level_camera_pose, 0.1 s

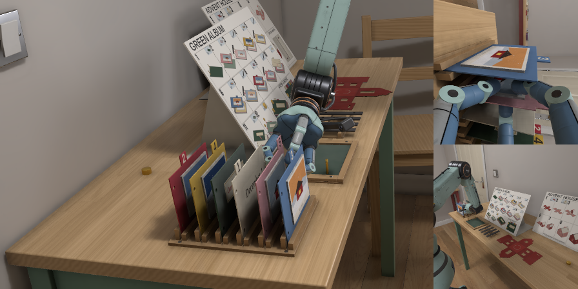R 74 422 980, -32 24 -92, -60 -80 -1, 16, tips 0 -16 146, 14 8 146, -13 7 146. Base. Camera 503, -4 35 93, 99 11 0
R519606495468524408440420499016t500500500i500500500m500500500 B500500500

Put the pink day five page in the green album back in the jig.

R518606495468524408440420499015t500502500i498499500m501500501
